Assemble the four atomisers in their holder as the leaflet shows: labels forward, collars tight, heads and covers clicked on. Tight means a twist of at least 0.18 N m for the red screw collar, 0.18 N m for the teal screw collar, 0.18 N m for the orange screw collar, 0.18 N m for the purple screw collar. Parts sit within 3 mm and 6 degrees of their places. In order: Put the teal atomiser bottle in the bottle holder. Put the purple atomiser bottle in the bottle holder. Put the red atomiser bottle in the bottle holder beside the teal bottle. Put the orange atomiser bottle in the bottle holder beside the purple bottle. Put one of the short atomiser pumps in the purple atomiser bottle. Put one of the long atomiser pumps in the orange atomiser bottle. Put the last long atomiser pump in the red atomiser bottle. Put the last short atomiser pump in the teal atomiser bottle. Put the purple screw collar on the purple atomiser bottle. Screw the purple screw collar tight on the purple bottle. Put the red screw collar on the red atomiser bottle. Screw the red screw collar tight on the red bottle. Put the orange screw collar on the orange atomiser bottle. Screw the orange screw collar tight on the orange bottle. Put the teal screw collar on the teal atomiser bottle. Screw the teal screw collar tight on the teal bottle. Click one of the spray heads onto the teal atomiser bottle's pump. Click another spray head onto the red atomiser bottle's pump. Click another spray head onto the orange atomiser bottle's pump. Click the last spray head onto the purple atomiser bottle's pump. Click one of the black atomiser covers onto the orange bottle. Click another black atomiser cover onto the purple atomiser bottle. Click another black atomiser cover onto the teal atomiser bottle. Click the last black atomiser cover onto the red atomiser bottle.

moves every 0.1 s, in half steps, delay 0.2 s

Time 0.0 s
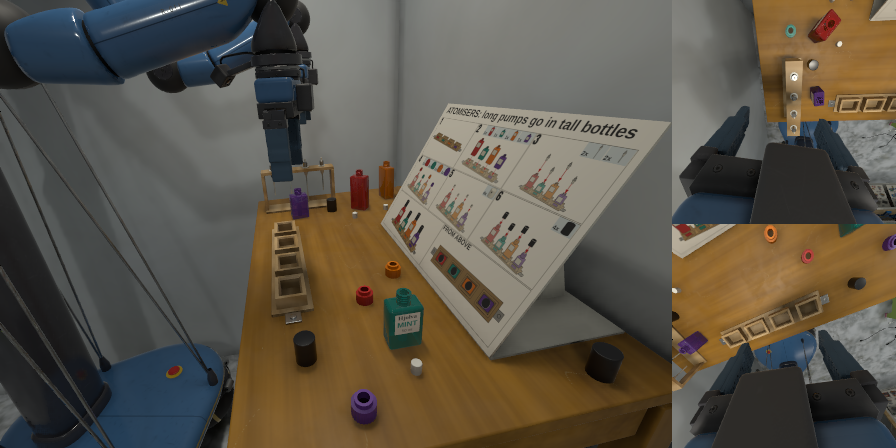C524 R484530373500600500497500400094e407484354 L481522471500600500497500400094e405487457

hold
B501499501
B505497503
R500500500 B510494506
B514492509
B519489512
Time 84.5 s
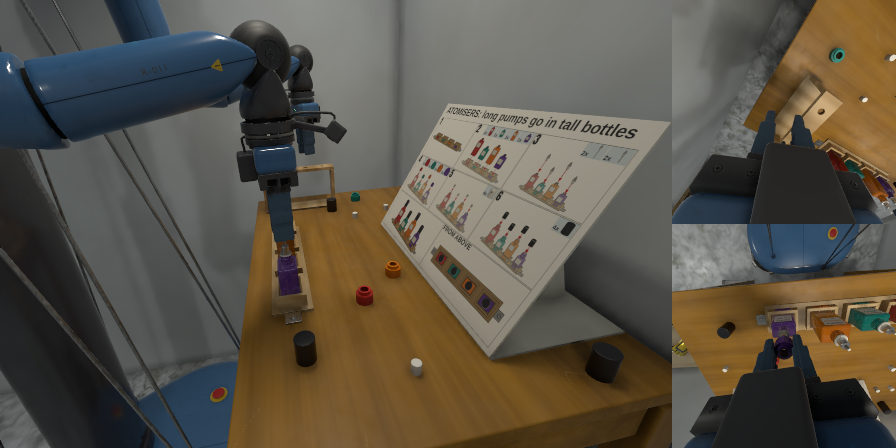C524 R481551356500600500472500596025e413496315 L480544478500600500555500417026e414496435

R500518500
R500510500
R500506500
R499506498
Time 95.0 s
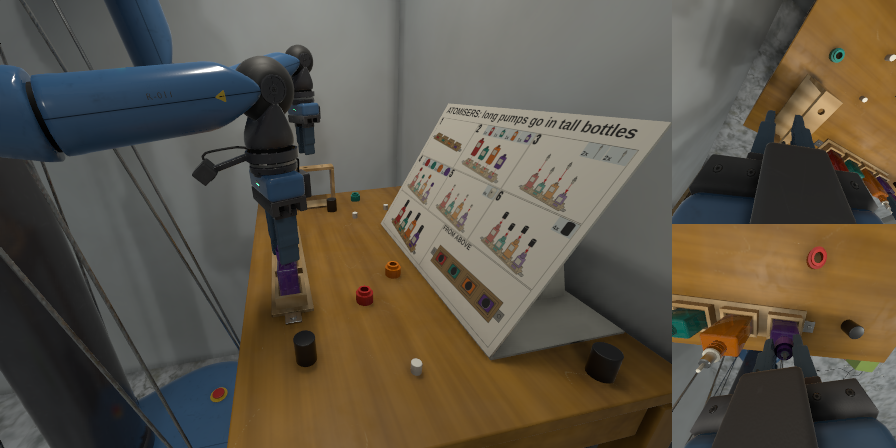C524 R481559356500600500538500407026e413496315 L480544478500600500555500417026e414496435

R497500500500616500500
R499500498500614500500
R499500498501614502500
R500500500501616502500
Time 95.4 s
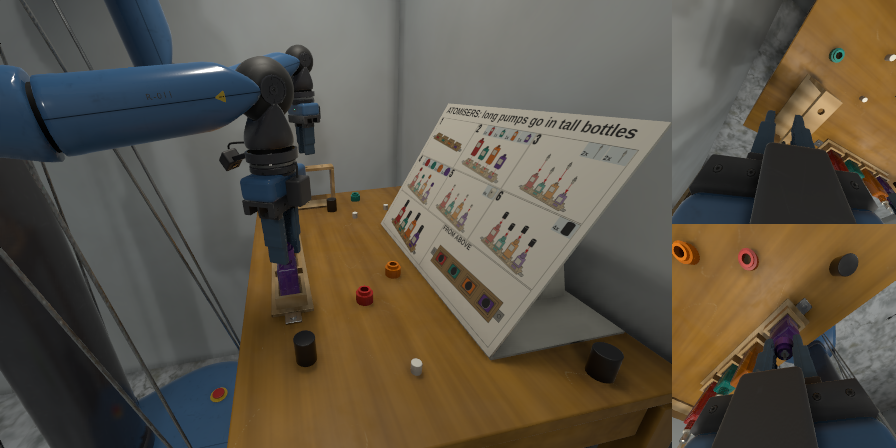C524 R481559356500600500462500407026e413496315 L480544478500600500555500417026e414496435

R498500501500616500500
R498498501500614500500
R499500498500614500500
R499500498501612502500
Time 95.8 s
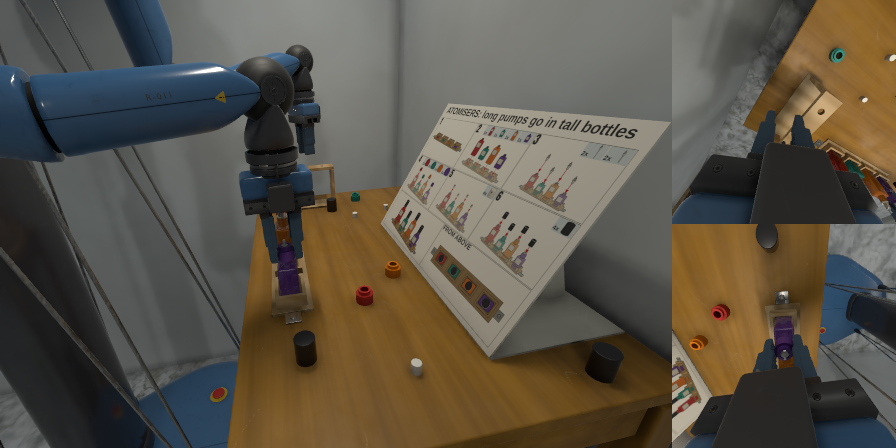C524 R481559356500600500402500481026e413496315 L480544478500600500555500417026e414496435

R500500500501600502500
R498498501500582500500
R498498501498548501500
hold
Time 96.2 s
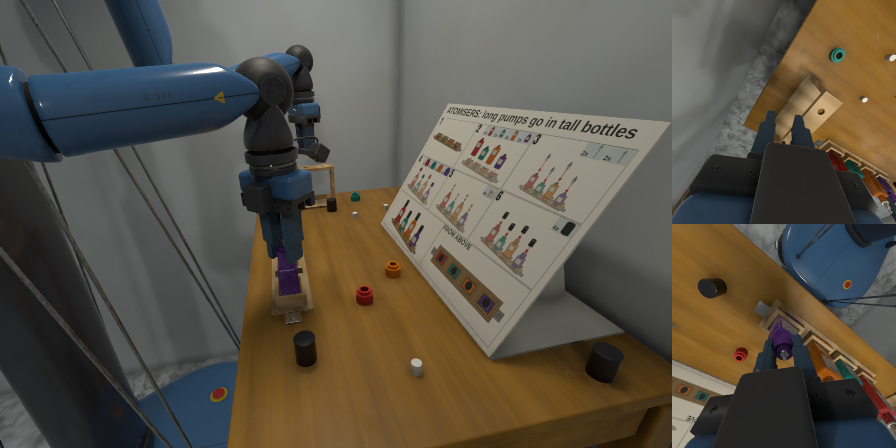C524 R481559356500600501420500560026e412496315 L480544478500600500555500417026e414496435

hold
hold
R499500498500500500510
R499500498500500500509
hold
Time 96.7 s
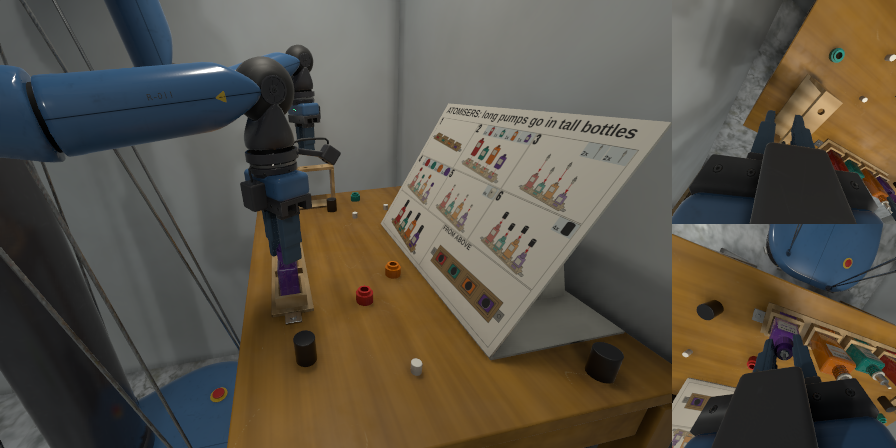C524 R481559356500600500434500575026e413496315 L480544478500600500555500417026e414496435

hold
R500500500500484500500
R501500502500452500500
R500500500500424500500
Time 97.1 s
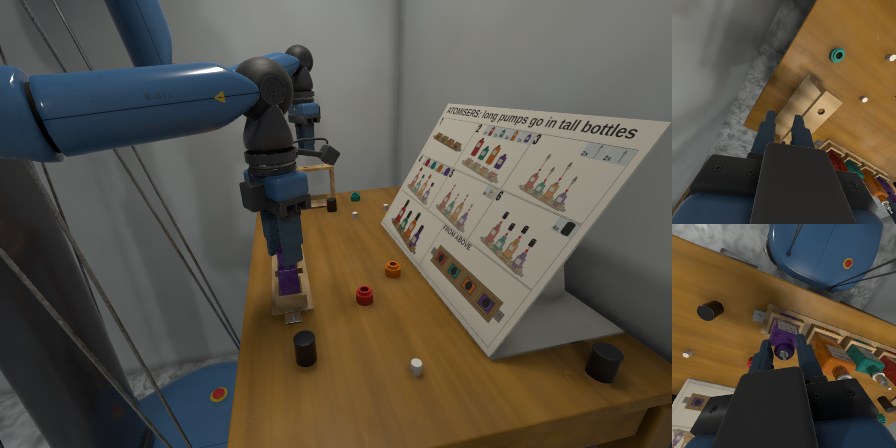C524 R481559356500600500434500575035e413496315 L480544478500600500555500417026e414496435

R500498500500406500500
R500498500500396500500
R500500500500394500500
R500500500500394500500
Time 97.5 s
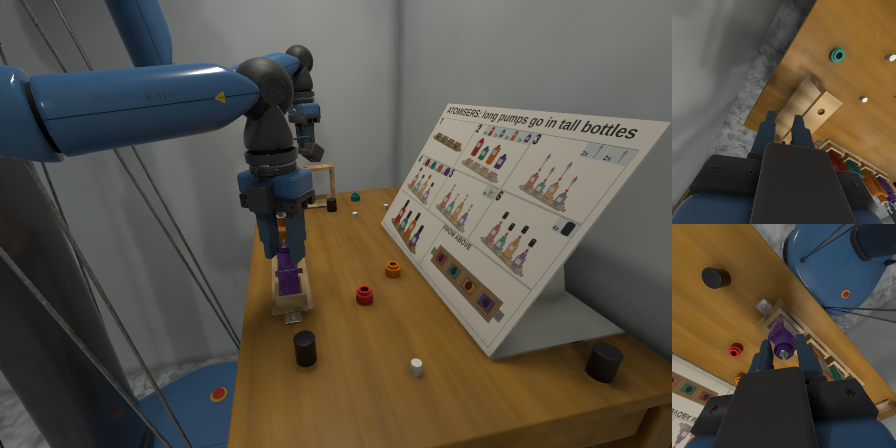C524 R481559356500600500405500532035e413496315 L480544478500600500555500417026e414496435

R500500500500392500500
R500500500500394500500
R500500500500394500500
R499500498498392501500
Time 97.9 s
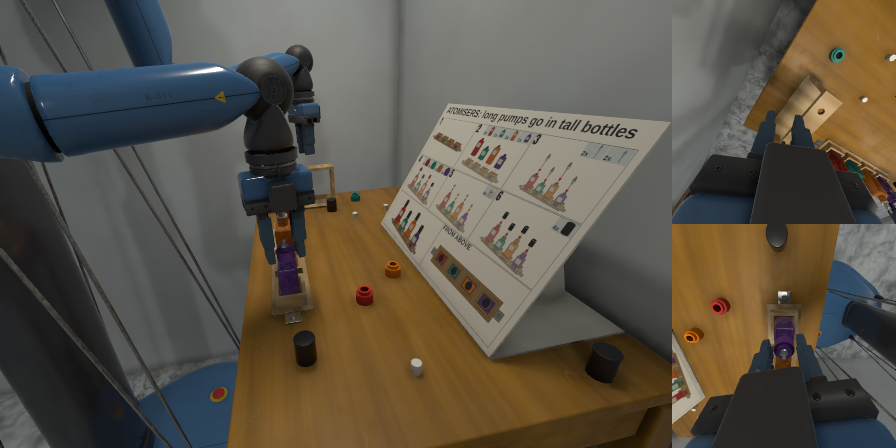C524 R481559356500600500408500462035e413496315 L480544478500600500555500417026e414496435

R499498498498394501500
R500498500500394500500
R501500502500394500500
R500500500500394500500
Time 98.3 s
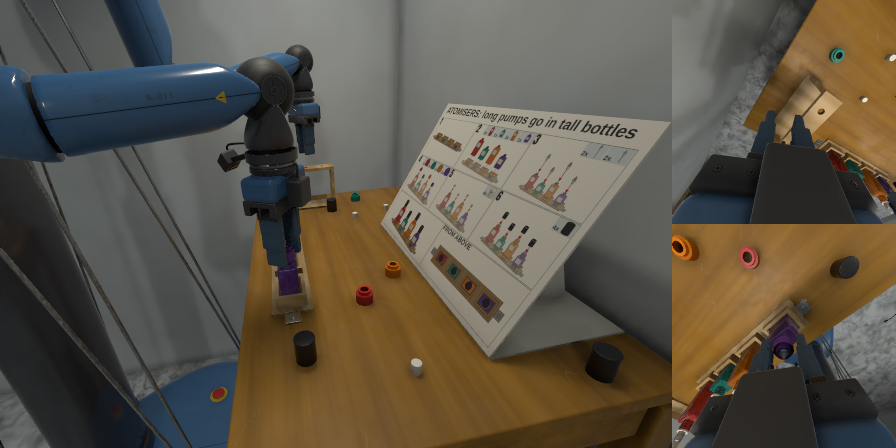C524 R481559356500600500475500403035e413496315 L480544478500600500555500417026e414496435

R500500500500392500500
R500500500500392500500
R500500500500394500500
R500498500500394500500
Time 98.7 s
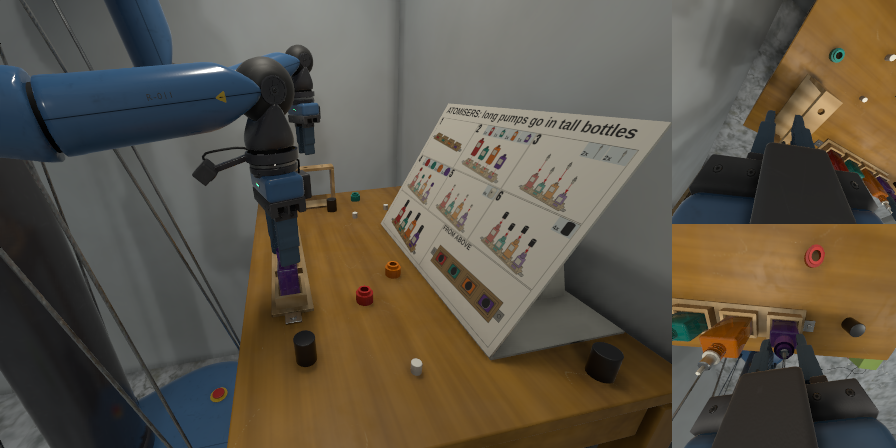C524 R481559356500600500554500416035e413496315 L480544478500600500555500417026e414496435

R500498500500394500500
R500500500500392500500
R500500500500392500500
R500500500500394500500
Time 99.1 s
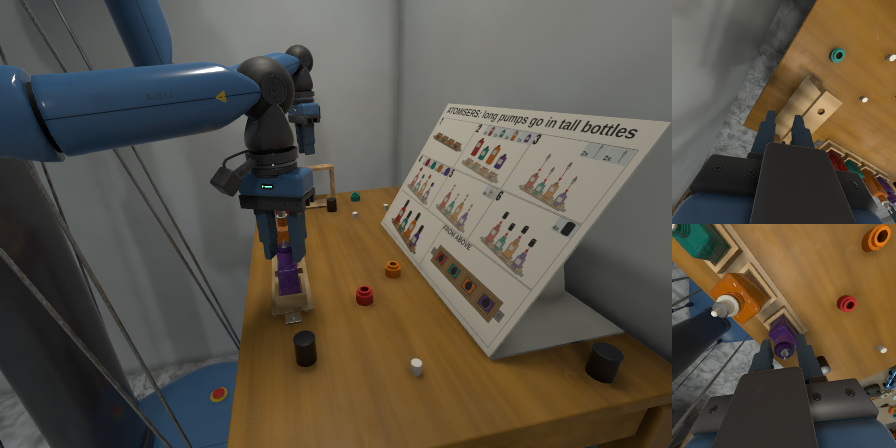C524 R481559356500600500598500482035e413496315 L480544478500600500555500417026e414496435

R500500500499394498500
R500500500499394498500
R499500498500394500500
R499498498500394500500
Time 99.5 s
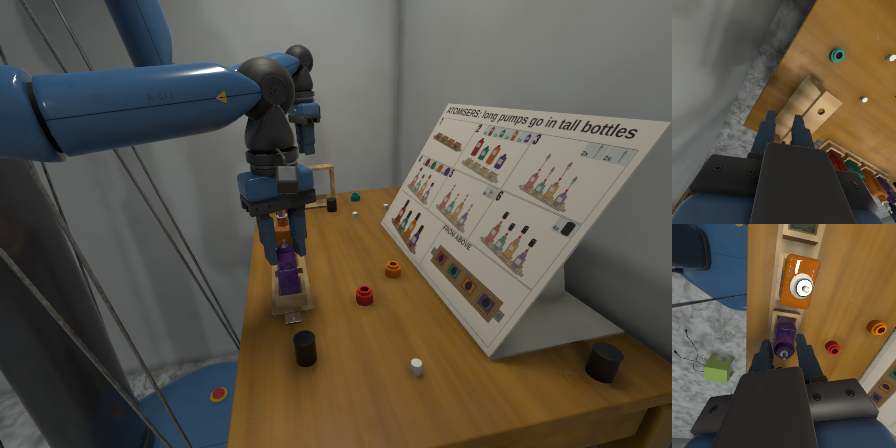C524 R481559356500600500580500560035e413496315 L480544478500600500555500417026e414496435

R500498500500392500500
R498500501500400500500
R500500500500414500500
R500500500500440500500
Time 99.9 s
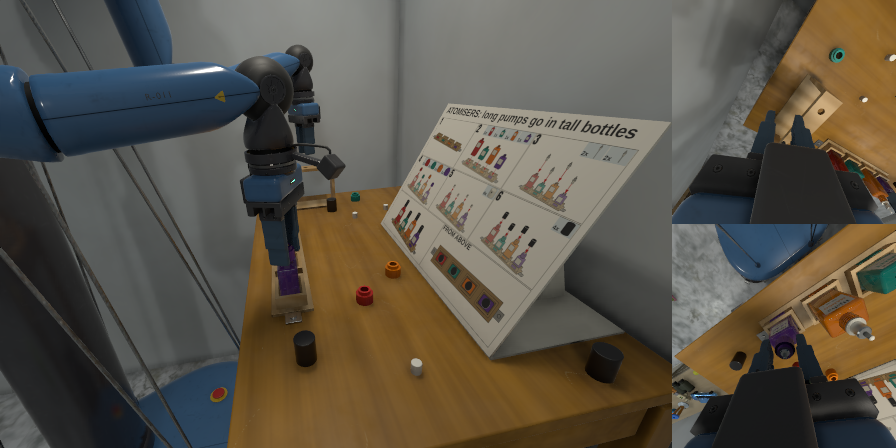C524 R481559356500600500511500599035e413496315 L480544478500600500555500417026e414496435

R500500500500474500500
R500500500500494500500
hold
hold
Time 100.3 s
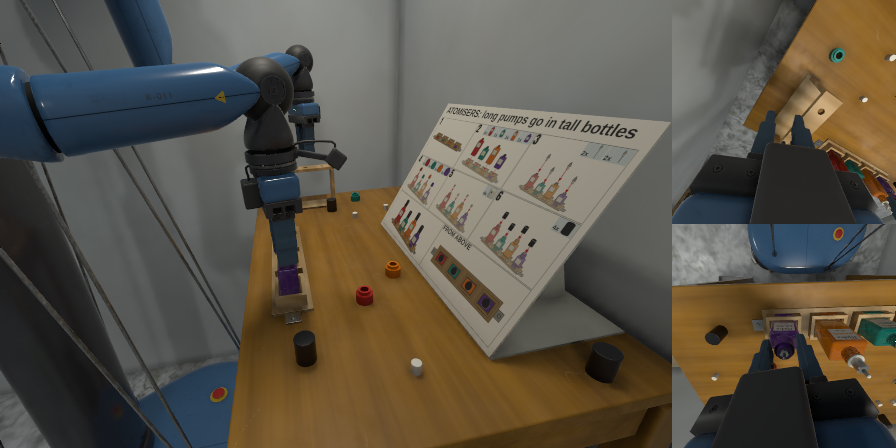C524 R481559356500600500466500594035e413496315 L480544478500600500555500417026e414496435

R500500500500500500465
hold
hold
hold
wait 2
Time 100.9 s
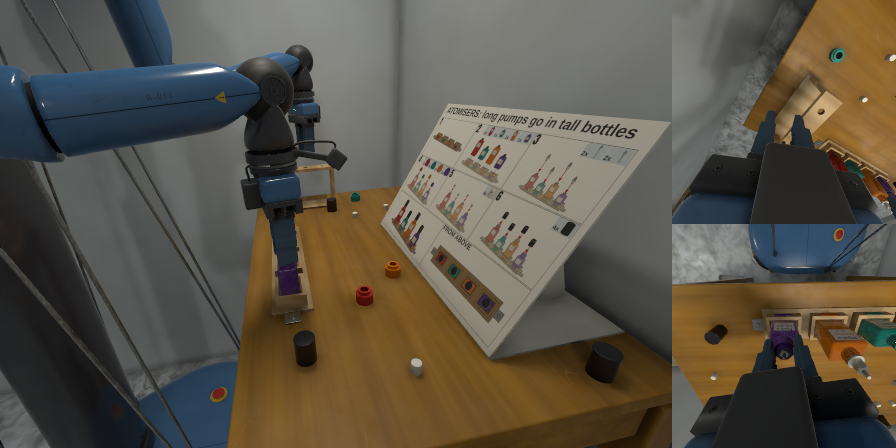C524 R481559356500600500466500594026e413496315 L480544478500600500555500417026e414496435

R500498500500518500500
R500498500500552500500
R499500498500582500500
R499500498500600500500
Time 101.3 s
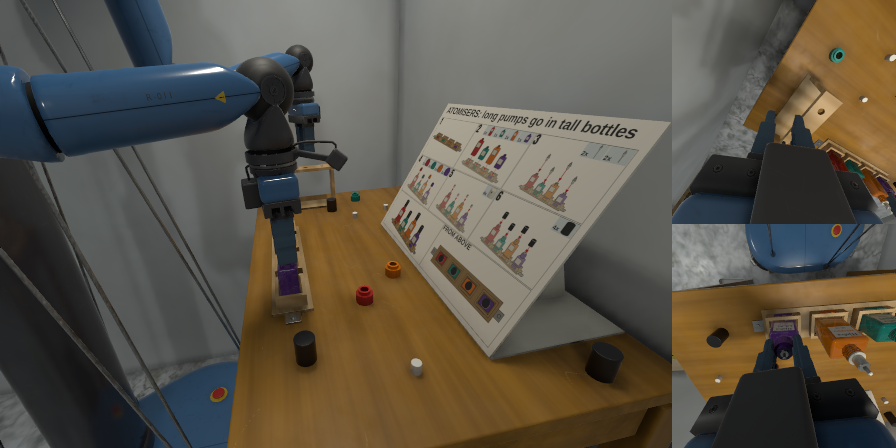C524 R481559356500600500476500597026e413496315 L480544478500600500555500417026e414496435

R498500501500610500500
R498500501500614500500
R500500500500616500500
R499500498501616502500
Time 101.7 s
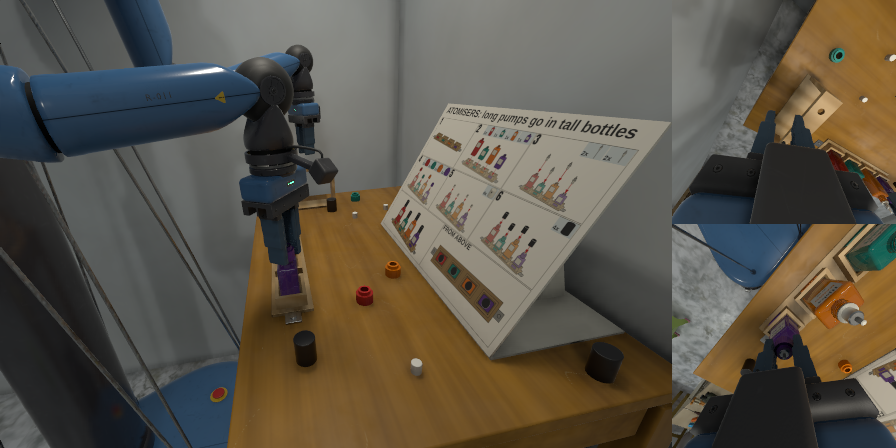C524 R481559356501600500552500586026e413496315 L480544478500600500555500417026e414496435

R499500498501614502500
R500500500500614500500
R500500500498614501500
R500500500500614500500
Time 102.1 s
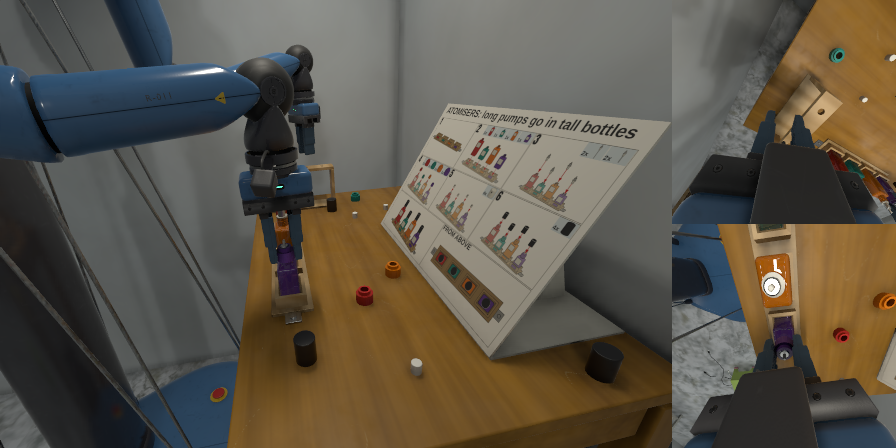C524 R481559356500600500599500514026e413496315 L480544478500600500555500417026e414496435

R500500500500616500500
R500498500500616500500
R500498500500614500500
R499500498500614500500
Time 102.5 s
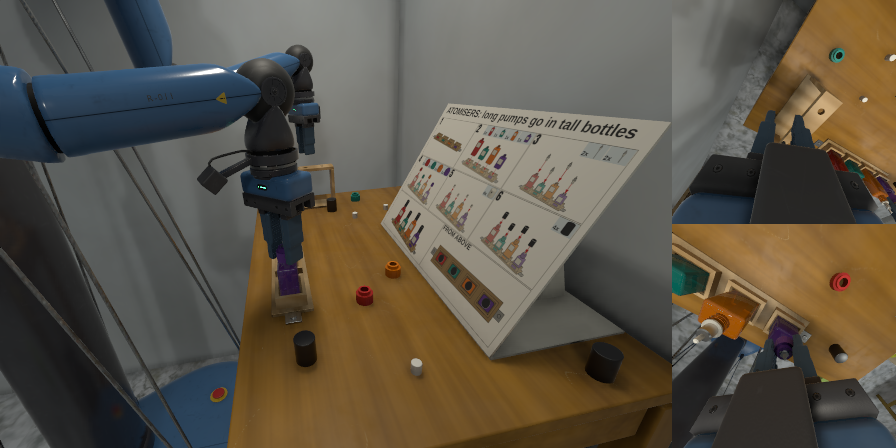C524 R481560356500600500574500433026e413496315 L480544478500600500555500417026e414496435

R499500498500616500500
R499500498500616500500
R500500500500614500500
R500500500500614500500
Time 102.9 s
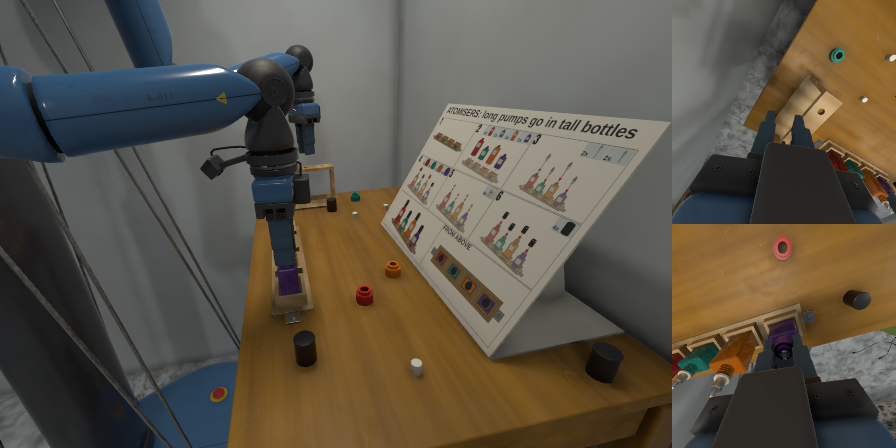C524 R481560356500600500495500400026e413496315 L480544478500600500555500417026e414496435

R498500501500614500500
R497500500500614500500
R499500498500616500500
R499500498501616502500
